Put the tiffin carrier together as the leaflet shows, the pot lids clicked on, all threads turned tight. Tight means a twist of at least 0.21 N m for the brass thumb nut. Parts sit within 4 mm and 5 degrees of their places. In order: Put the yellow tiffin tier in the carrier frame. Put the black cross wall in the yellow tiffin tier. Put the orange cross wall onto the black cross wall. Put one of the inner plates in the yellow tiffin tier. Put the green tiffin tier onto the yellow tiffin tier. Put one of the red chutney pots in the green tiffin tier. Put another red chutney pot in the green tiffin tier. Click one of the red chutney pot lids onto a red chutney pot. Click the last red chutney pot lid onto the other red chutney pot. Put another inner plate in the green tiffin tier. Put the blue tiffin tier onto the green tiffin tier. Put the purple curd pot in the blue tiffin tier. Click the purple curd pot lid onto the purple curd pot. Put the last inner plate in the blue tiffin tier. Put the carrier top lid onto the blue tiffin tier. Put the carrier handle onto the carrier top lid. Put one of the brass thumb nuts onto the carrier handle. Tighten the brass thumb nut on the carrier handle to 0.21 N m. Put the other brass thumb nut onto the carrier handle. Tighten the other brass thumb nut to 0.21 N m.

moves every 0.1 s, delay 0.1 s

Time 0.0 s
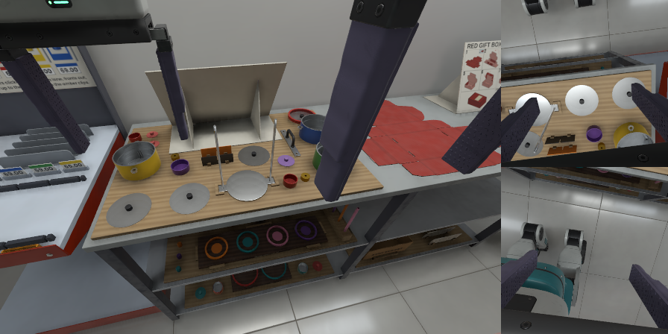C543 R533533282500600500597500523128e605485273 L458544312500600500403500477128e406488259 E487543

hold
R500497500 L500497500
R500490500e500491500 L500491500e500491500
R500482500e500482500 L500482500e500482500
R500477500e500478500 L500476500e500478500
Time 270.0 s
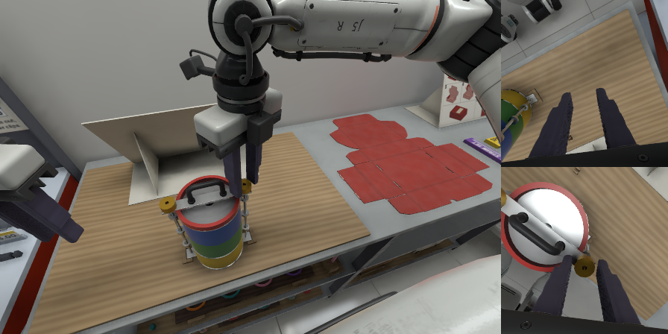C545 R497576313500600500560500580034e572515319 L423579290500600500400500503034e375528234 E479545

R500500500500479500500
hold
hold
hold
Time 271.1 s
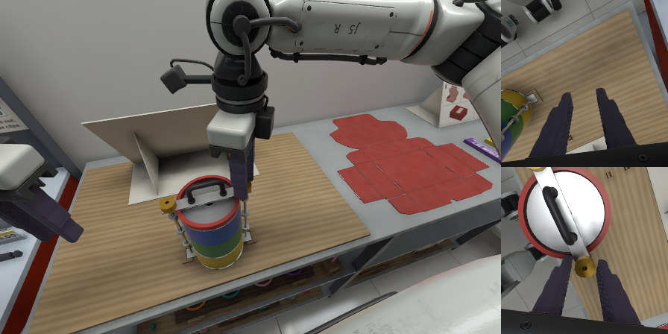C545 R497577313500600500526500597034e571516320 L423579290500600500400500503034e375528234 E479545

R500500500500500500476
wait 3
R500500500
hold
R500500500500512501500
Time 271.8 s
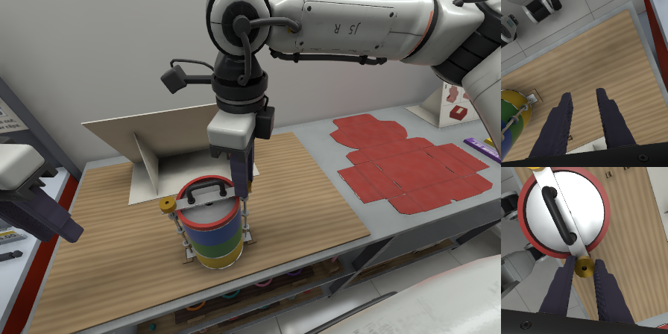C545 R497577313500600500526500597026e571516320 L423579290500600500400500503034e375528234 E479545

R500500500500534501500
R500500500500549500500
R500500500500554500500e501490497
R500500500500555500500
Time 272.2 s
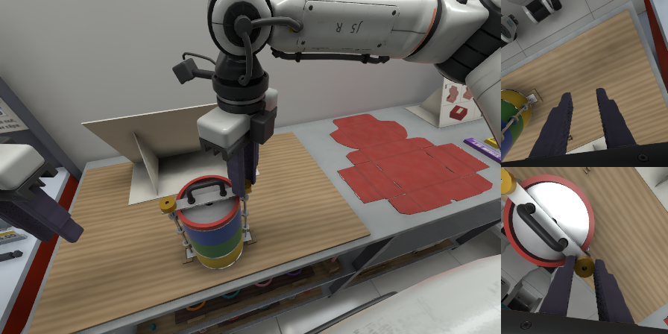C545 R497577313500600500564500577026e572515319 L423579290500600500400500503034e375528234 E479545

R500500500500555500500
R500499500500555500500e501491497
R500499500500554500500
R500499500500554500500e500489496
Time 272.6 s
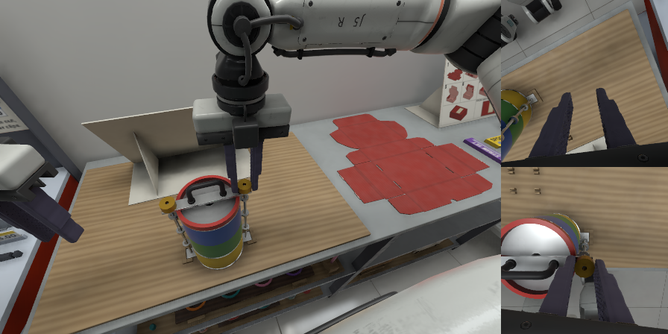C545 R497577313500600500600500505026e572511318 L423579290500600500400500503034e375528234 E479545

R500499500500555500500
R500499500500555500500
R500499500500555500500e499488495
R500499500500555500500
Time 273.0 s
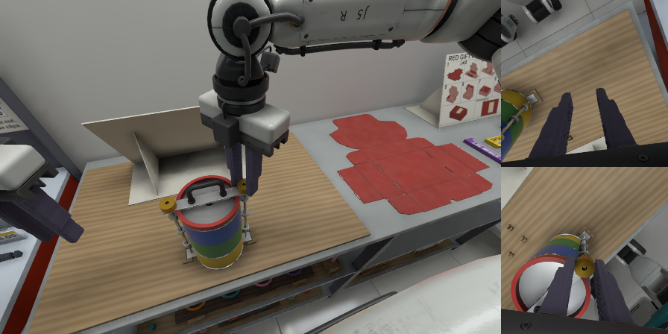C545 R497577313500600500572500430026e573507317 L423579290500600500400500503034e375528234 E479545

R500499500500554500500
R500499500500554500500e498487494
R500499500500555500500
R500499500500555500500
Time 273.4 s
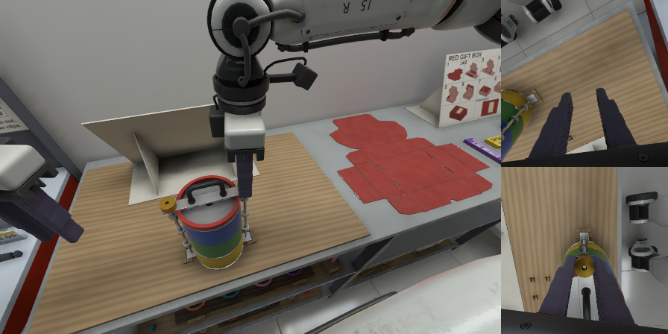C545 R498577313500600500488500401026e572501314 L423579290500600500400500503034e375528234 E479545

R500499500500554500500
R500499500500554500500e497485492
R500499500500555500500
R500499500500555500500
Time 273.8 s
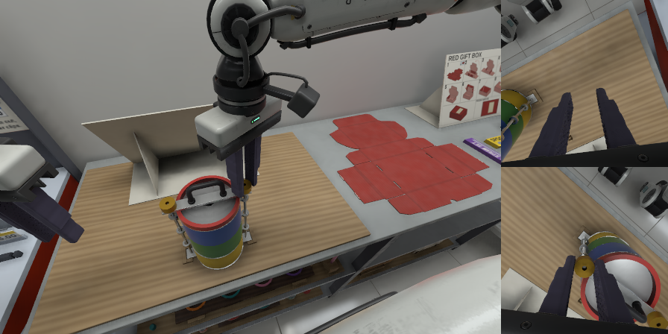C545 R497577313500600500426500433026e572497311 L423579290500600500400500503034e375528234 E479545

R500499500500555500500
R500499500500554500500e494484489
R500499501500554500500
R500499501500555500500
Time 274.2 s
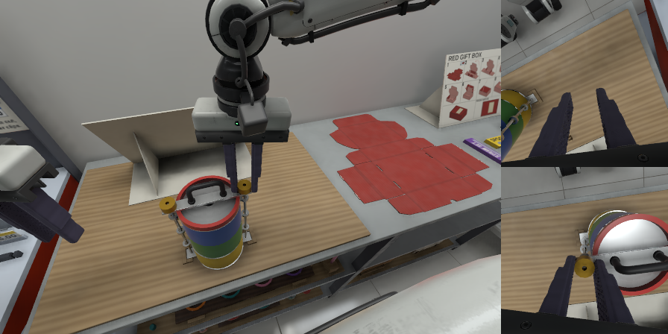C545 R497577313500600500402500519026e570489306 L423579290500600500400500503034e375528234 E479545

R500499500500555500500
R500499500500555500500
R500499500500555500500e490482484
R500499500500542500500
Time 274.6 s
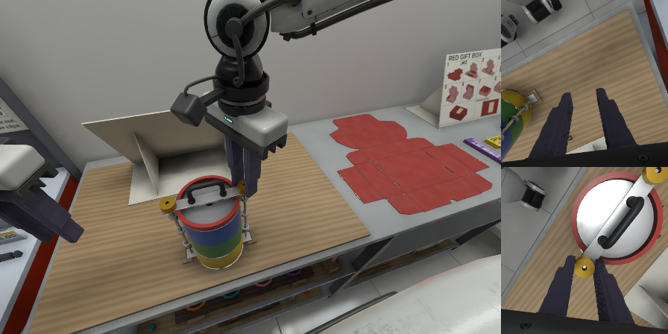C545 R497577313500600500439500579026e568484303 L423579290500600500400500503034e375528234 E479545

R500499500500521499500
hold
R500499500500501500500
hold
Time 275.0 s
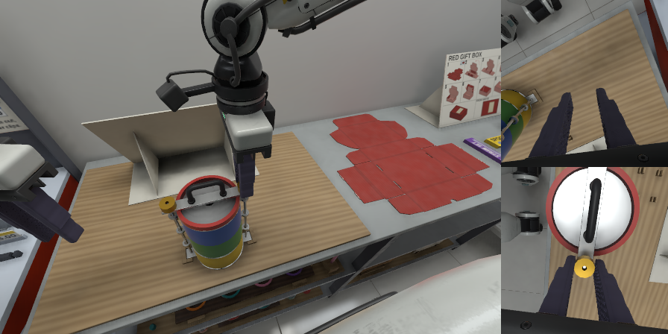C545 R497577313500600500474500596026e565480299 L423579290500600500400500503034e375528234 E479545

hold
hold
hold
R500498500
hold
hold
R500498500500500500510
R500498500500500500508
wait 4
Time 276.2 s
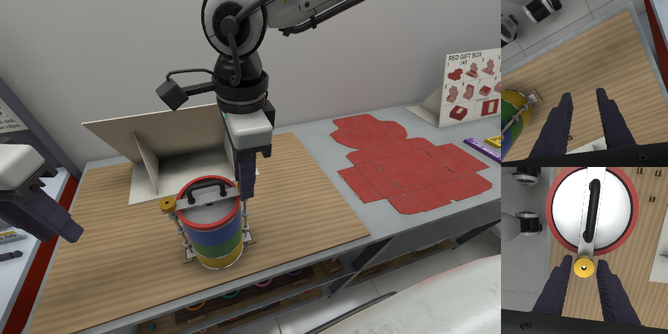C545 R497577313500600500474500596034e565480299 L423579290500600500400500503034e375528234 E479545

R500501500500488500500
R500500500500468500500
R501500500500453500500
R501500500500449500500
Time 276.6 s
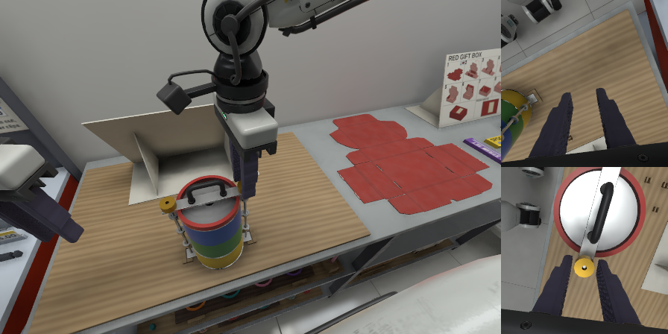C545 R497576313500600500453500588034e566482301 L423579290500600500400500503034e375528234 E479545

R500501500500449500500
R499500500500448500500
R500500500500448500500e503513509
R500500500500449500500
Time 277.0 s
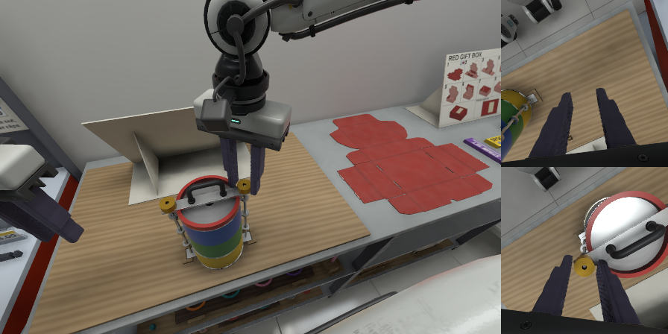C545 R497576313500600500405500530034e570489307 L423579290500600500400500503034e375528234 E479545

R500500500500449500500
R500500500500448500500
R500500500500448500500e502511507
R500501500500448500500
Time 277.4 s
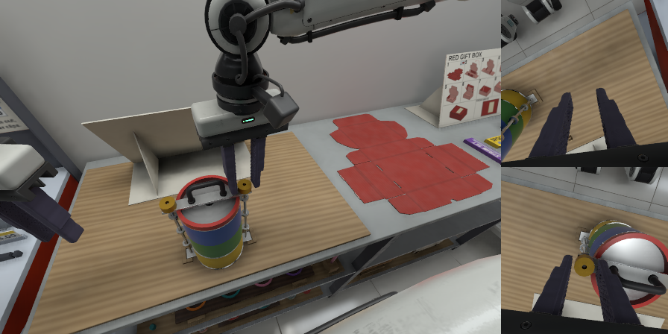C545 R497576313500600500411500454034e571495311 L423579290500600500400500503034e375528234 E479545

R500500500500448500500
R500500500500449500500
R500500500500449500500e500510505
R500500500500448500500
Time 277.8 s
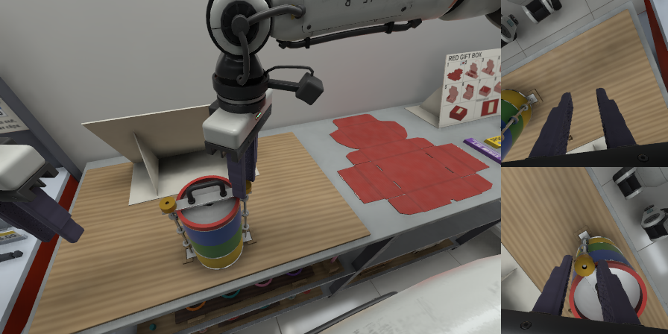C545 R497577313500600500469500405034e572501314 L423579290500600500400500503034e375528234 E479545

R500500500500448499500
R500501500500449500500
R500500500500449500500e500508503
R500500500500448500500
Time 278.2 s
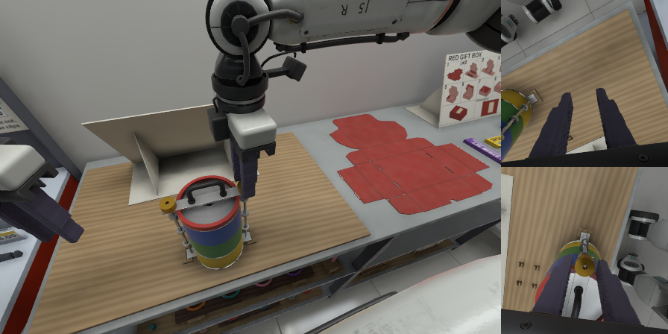C545 R497577313500600500545500411034e572506316 L423579290500600500400500503034e375528234 E479545

R500500500500448500500
R500500500500448500500
R500500500500460499500e499506503
R500500500500481499500
